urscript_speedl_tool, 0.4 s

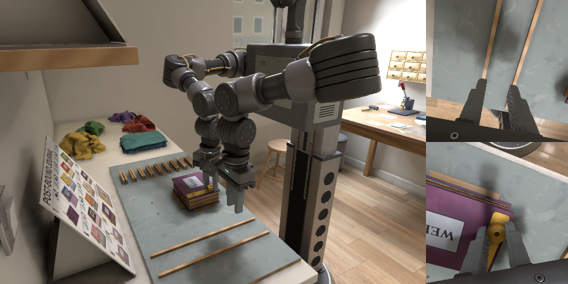R -13 475 808, 0 100 0, 87 0 -49, 22. L 52 419 615, 0 100 0, -47 0 88, 29. Base. Camera 1371, 0 36 93, 100 1 0

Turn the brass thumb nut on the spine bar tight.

speedl(in_tool([0.000, 0.000, 0.000, 0.00, 0.00, 0.02]), a=5) # right
rq_move(169) # right
speedl(in_tool([0.000, 0.000, 0.000, 0.00, 0.00, 0.00]), a=5) # left
rq_move(188) # left
set_base([0.000, 0.000, 0.000])
